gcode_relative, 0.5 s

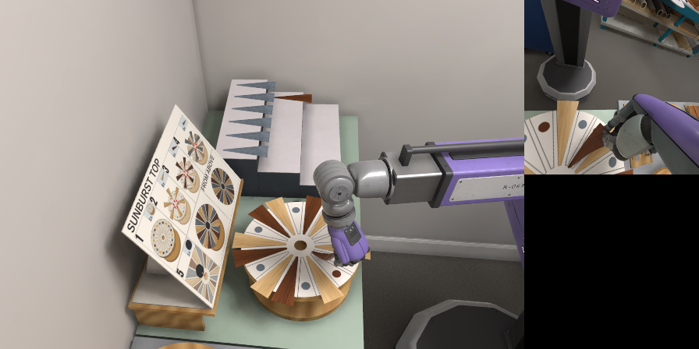R 551 148 218, 31 -28 -91, -73 54 -42, 0, tips 15 41 121, 23 53 121, 6 52 123, -8 29 64, -17 31 56. Base. Camera 602 826 1109, 12 -71 -69, -99 -13 -4

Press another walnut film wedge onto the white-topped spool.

G91 G1 X-15.1 Y13.2 Z-28.2 A0.9 B-1.2 C2.0 S0.0
